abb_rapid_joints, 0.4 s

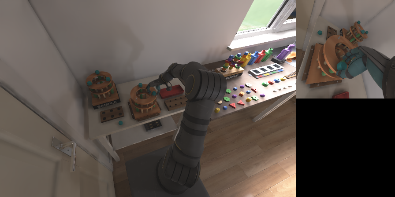R joints 42 30 22 97 33 51 -98, 502 -83 169, 0 0 -100, 59 81 0, 39, tips 12 13 104, 19 65 105, 5 65 105. Torso joints 575. Base. Camera 12 132 743, 61 -22 -76, -34 -94 0
MoveAbsJ [42.2,30.4,22.2,96.7,33.0,51.0,-97.5], vmax, fine, tool0;
g_MoveTo 38.6;
Set_thumb [12.4,13.5,104.4];
Set_index [19.5,64.8,105.3];
Set_middle [5.4,64.5,104.8];
Set_torso [574.8];
Set_base [0.0,0.0,0.0];

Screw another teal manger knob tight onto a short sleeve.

MoveAbsJ [33.6,53.1,25.8,60.6,8.9,92.6,-127.7], vmax, fine, tool0;
g_MoveTo 38.3;
Set_thumb [13.1,13.2,104.4];
Set_index [19.5,65.0,105.4];
Set_middle [5.4,64.9,104.8];
Set_base [0.1,0.0,0.0];
